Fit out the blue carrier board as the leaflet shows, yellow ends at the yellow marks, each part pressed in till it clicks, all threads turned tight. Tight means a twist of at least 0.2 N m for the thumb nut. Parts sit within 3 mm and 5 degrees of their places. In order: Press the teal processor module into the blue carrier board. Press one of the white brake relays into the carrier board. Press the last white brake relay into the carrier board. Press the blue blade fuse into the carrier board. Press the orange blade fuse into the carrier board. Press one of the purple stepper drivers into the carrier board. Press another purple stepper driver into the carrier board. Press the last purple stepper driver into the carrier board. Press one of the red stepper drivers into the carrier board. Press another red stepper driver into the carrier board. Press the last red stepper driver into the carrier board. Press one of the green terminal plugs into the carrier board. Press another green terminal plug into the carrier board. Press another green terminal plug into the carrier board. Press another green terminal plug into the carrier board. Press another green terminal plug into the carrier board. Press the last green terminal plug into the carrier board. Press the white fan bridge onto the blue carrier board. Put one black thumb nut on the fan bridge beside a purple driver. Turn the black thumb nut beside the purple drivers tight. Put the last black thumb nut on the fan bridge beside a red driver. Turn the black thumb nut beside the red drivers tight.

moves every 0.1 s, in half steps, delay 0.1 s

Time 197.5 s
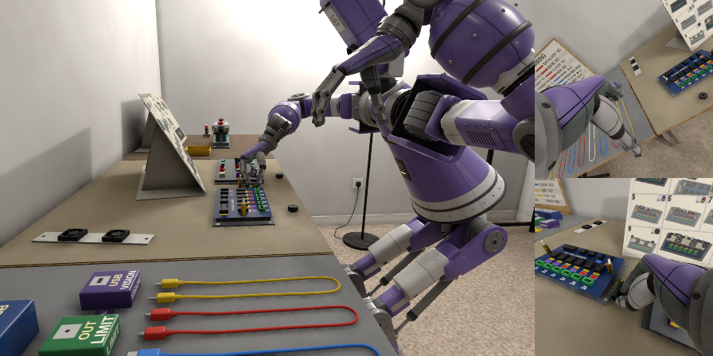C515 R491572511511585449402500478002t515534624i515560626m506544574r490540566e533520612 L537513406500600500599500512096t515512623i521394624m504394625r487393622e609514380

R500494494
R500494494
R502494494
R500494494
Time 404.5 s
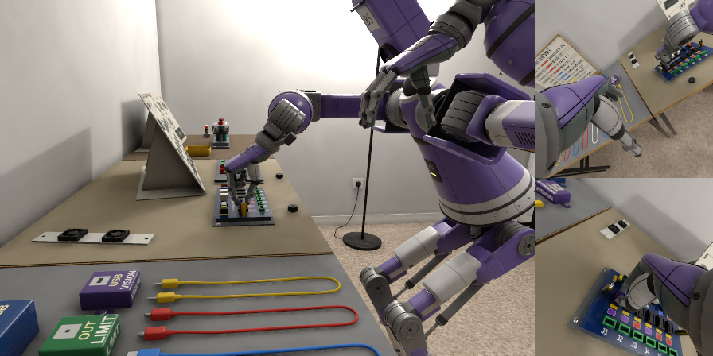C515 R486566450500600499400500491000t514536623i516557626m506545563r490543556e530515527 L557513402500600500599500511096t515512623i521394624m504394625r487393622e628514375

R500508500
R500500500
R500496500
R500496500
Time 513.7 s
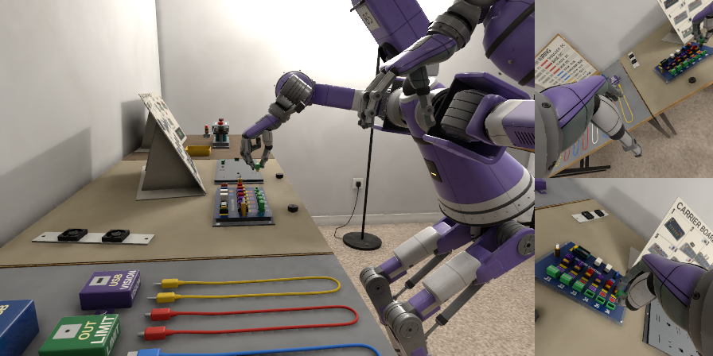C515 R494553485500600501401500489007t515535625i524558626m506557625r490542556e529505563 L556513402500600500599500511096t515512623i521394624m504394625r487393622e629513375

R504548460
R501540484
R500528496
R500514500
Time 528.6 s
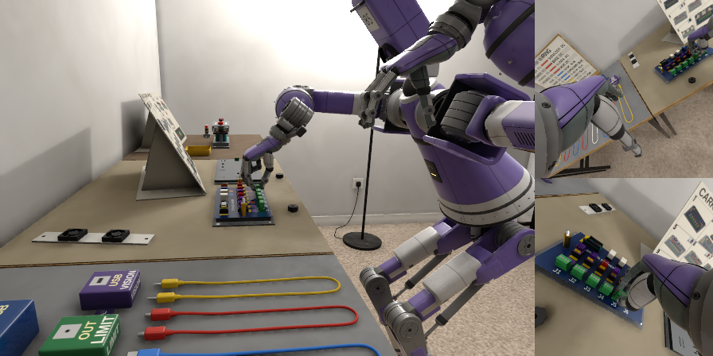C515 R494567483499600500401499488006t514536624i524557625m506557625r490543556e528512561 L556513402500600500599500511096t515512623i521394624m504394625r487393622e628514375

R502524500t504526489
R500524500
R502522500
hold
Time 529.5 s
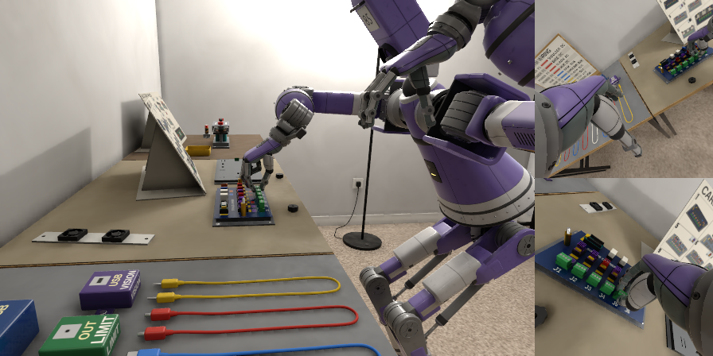C515 R494568483500600500401500488006t514536624i524557624m506557625r490543556e528513561 L556513402500600500599500511096t515512623i521394624m504394625r487393622e628514375

R502496498
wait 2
Rt502514495i498494498m500493497
R500498498t500499500i500499500m500499500
Ri500501500m500501500
Rt500499500i501502500m500501500
Rt500499500i500502500m500502500
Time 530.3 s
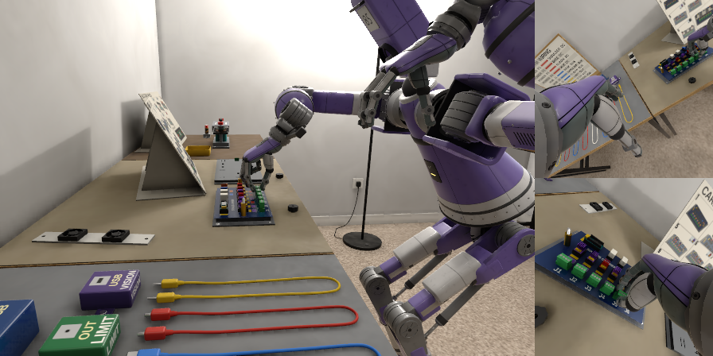C515 R494567482500600500401500488010t514534624i524559625m506559626r490543556e528512561 L556513402500600500599500511096t515512623i521394624m504394625r487393622e628514375

Rt500498500i500503500m500503500
Rt501493500i500506500m500508499r500498504
Rt501494500i500505500m500506499r500499505
Rm500504500r500499505
R500498500r500499505
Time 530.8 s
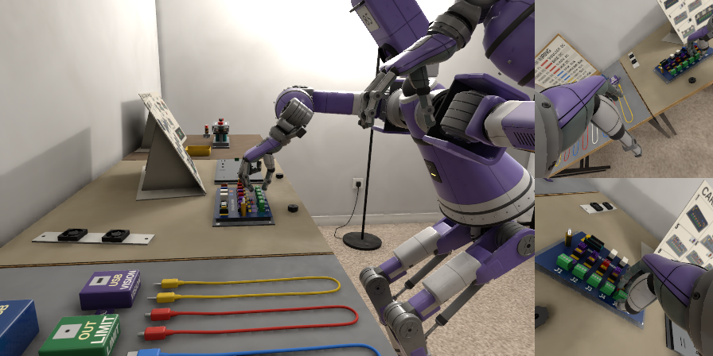C515 R494567482500600500401500488022t515528624i524565625m506566625r490542560e528512561 L556513402500600500599500511096t515512623i521394624m504394625r487393622e628514375

R500486500r500499505
R500472504i499501500r500499504
R499454520
R496442540r500499501
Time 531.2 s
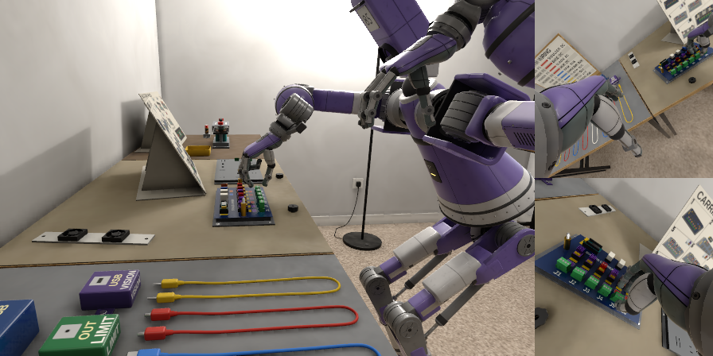C515 R494563483500600500401500488024t515527624i524566625m506566625r490541565e528511561 L556513402500600500599500511096t515512623i521394624m504394625r487393622e628514375

R493452570
R490468594
R489484610
R489496610
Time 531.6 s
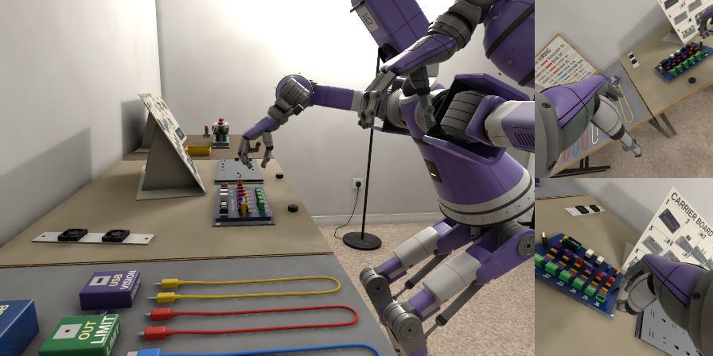C515 R493554499499600500401499488024t515527624i523566625m506566625r490540566e532506574 L556513402500600500599500511096t515512623i521394624m504394625r487393622e628514375

R489502612e552506596
R491502610e556502586
R489500612
R489500614
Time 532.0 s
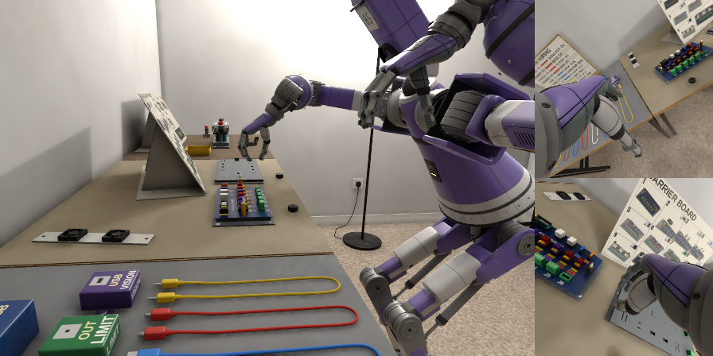C515 R490554526500600500401500488024t515527624i523566625m506566625r490540566e546508599 L556513402500600500599500511096t515512623i521394624m504394625r487393622e629513375

R489500610
R489500612
R489500614
R489500614
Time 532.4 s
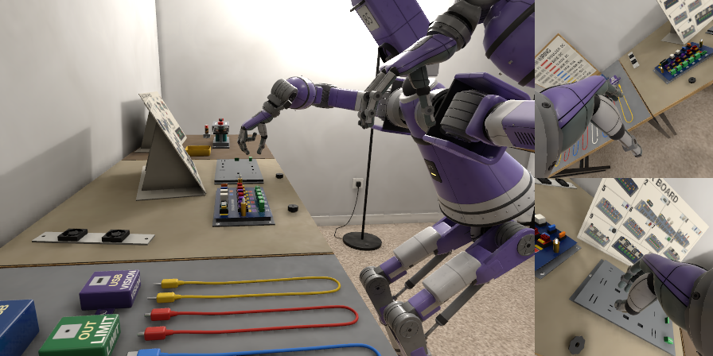C515 R488554547500600500401500488024t515527624i523566625m506566625r490540566e557510609 L556513402500600500599500511096t515512623i521394624m504394625r487393622e629513375

R489500610
R489500614
R489500610
R489502610
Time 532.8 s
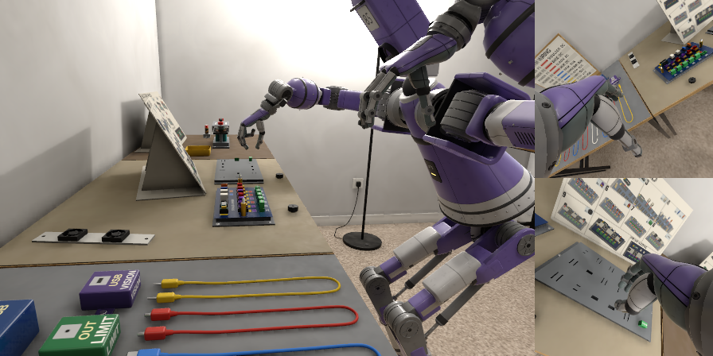C515 R486554571500600500401500488024t515527624i523566625m506566625r490540566e570512618 L556513402500600500599500511096t515512623i521394624m504394625r487393622e629513375

R490512606
R490524600
R493536572
R496544546
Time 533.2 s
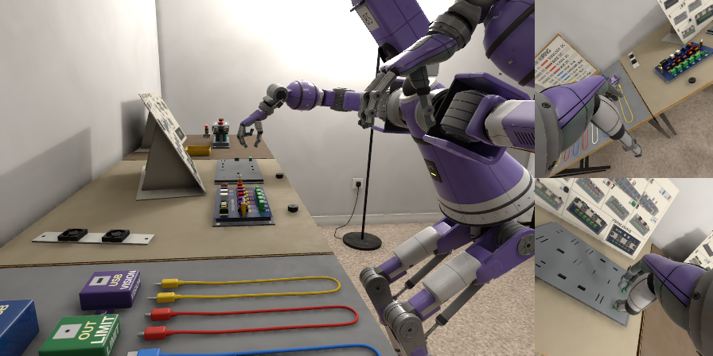C515 R484557593500600500401500488024t515527624i523566625m506566625r490540566e578514621 L556513402500600500599500511096t515512623i521394624m504394625r487393622e629513375

R497538520
R500526506
R500514500500500500500
hold
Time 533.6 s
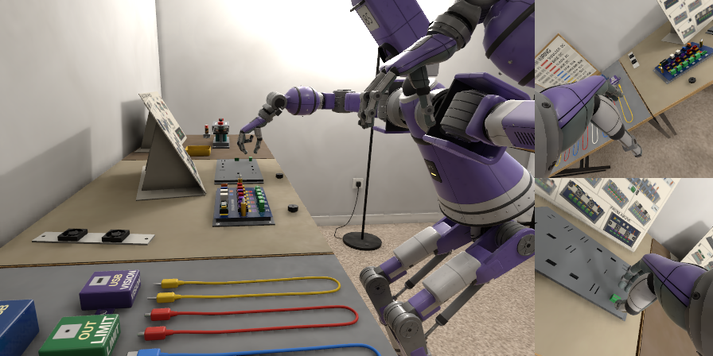C515 R484564597500600500401500488024t515527624i523566625m506566625r490540566e579515622 L556513402500600500599500511096t515512623i521394624m504394625r487393622e629513375

hold
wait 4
R500506500
R500514500
R502520502
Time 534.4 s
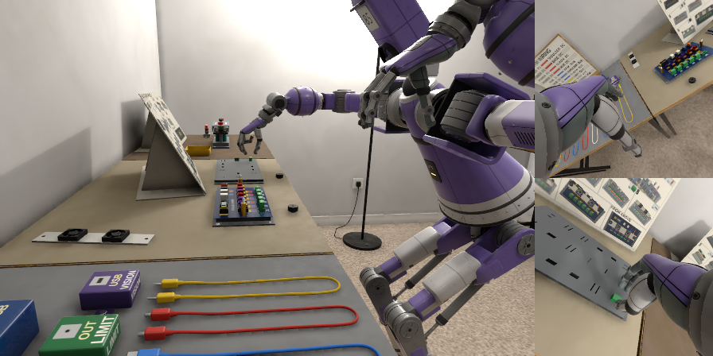C515 R483565597500600500401500488024t515527624i523566625m506566625r490540566e579516622 L556513402500600500599500511096t515512623i521394624m504394625r487393622e629513375

R500520502
R500518500500498500500
R500514498t500502500i500499500m500497500
Rt500504500i500496500m500495500
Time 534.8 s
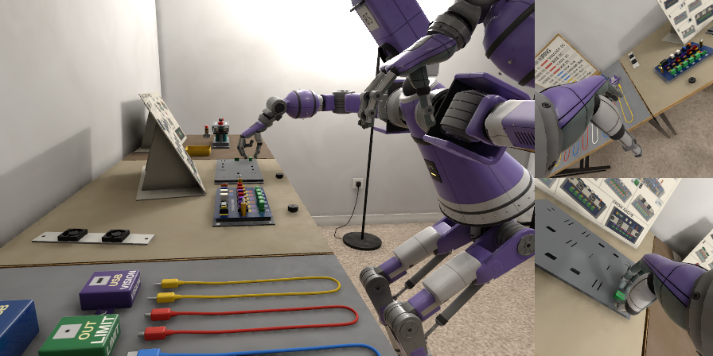C515 R484569597500600500401500487024t515527624i523566625m506566625r490540566e579516622 L556513402500600500599500511096t515512623i521394624m504394625r487393622e629513375

R500504500m500495500
Rt500504500i500496500m500495499
R500504500t500503500i500496500m500495499
Rt500503500i500496500m500495500
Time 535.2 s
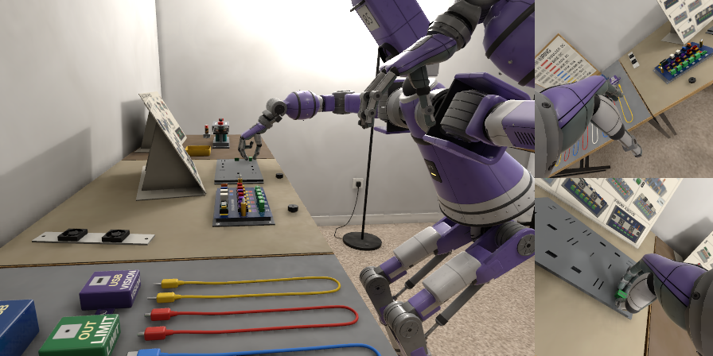C515 R484570597500600500401500487015t515531624i523563625m506561625r490540566e579517622 L556513402500600500599500511096t515512623i521394624m504394625r487393622e629513375

Rt500503500i500496500m500496500
Rt500503500i500496500m500501500
Rt500499500i500496500
R502498500t500502499i500500499m500498499
